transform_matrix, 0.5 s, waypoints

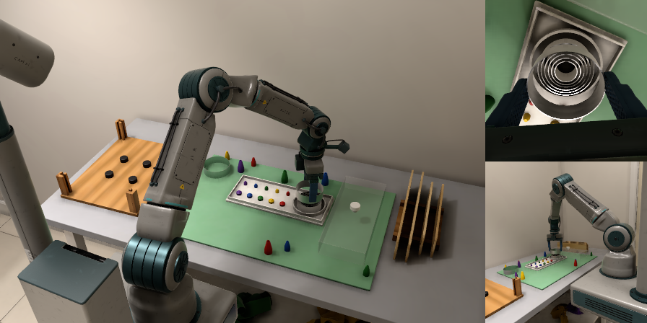R 592 -162 85, 0 0 -100, -88 -48 0, 79. Base. Camera -516 -505 1026, 72 36 -59, 42 -90 -4
matrix: 0.479 -0.878 -0.003 0.592 -0.878 -0.479 0.002 -0.162 -0.004 0.001 -1.000 0.085; gripper: 0.079
base: 0.000 0.000 0.000

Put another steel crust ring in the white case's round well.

matrix: 0.479 -0.878 -0.001 0.592 -0.878 -0.479 -0.001 -0.161 0.001 0.001 -1.000 0.077; gripper: 0.069
base: 0.000 0.000 0.001
